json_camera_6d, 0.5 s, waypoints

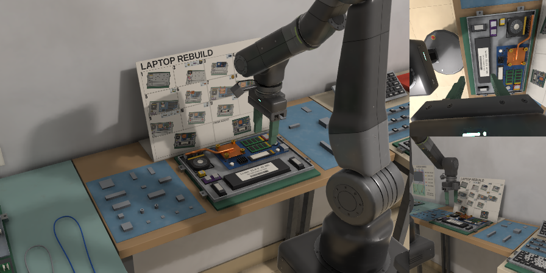R 160 -7 1295, 1 85 52, -46 -46 76, 60. Base. Camera 835, -1 -85 -52
{"arm": {"position": [0.160, -0.007, 1.295], "rotation": [-0.889, 0.247, -0.386, -0.458, -0.460, 0.760], "gripper": 0.060}, "base": [0.000, 0.000, 0.000]}

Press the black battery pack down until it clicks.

{"done": true}
